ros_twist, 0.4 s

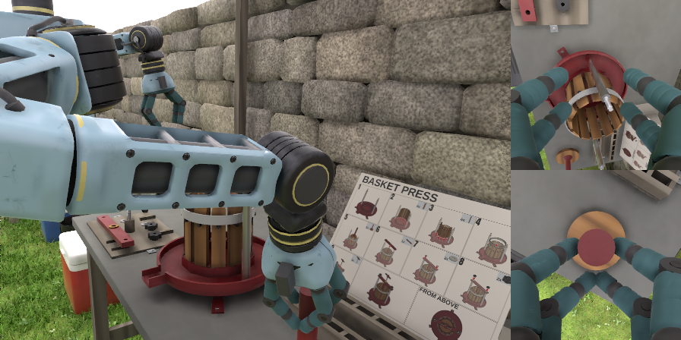R 284 -440 203, 33 19 -93, 50 -87 0, 25, tips 19 -20 131, 19 21 131, -19 6 131, -19 -7 131. L 381 253 381, 21 -4 -98, 98 0 21, 47, tips 18 32 131, 19 -32 131, -19 -31 131, -19 32 131. Base. Camera -33 -768 493, 56 80 -22, 82 -57 3

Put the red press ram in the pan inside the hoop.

right_twist: {linear: {x: 0.004, y: 0.010, z: 0.158}, angular: {x: 0.00, y: 0.00, z: 0.00}}
right_gripper: {position: 0.006}
right_thumb: {thumb_x: 0.000, thumb_y: 0.068, thumb_z: -0.041}
right_index: {index_x: 0.000, index_y: -0.092, index_z: -0.078}
right_middle: {middle_x: 0.000, middle_y: -0.083, middle_z: -0.085}
right_ring: {ring_x: 0.000, ring_y: 0.086, ring_z: -0.085}
left_twist: {linear: {x: -0.065, y: 0.240, z: -0.023}, angular: {x: -0.01, y: 0.02, z: 0.01}}
left_gripper: {position: 0.047}
left_thumb: {thumb_x: 0.000, thumb_y: 0.000, thumb_z: 0.000}
left_index: {index_x: 0.000, index_y: 0.000, index_z: 0.000}
left_middle: {middle_x: 0.000, middle_y: 0.000, middle_z: 0.000}
left_ring: {ring_x: 0.000, ring_y: 0.000, ring_z: 0.000}
cmd_vel: {linear: {x: 0.000, y: 0.000}, angular: {z: 0.000}}
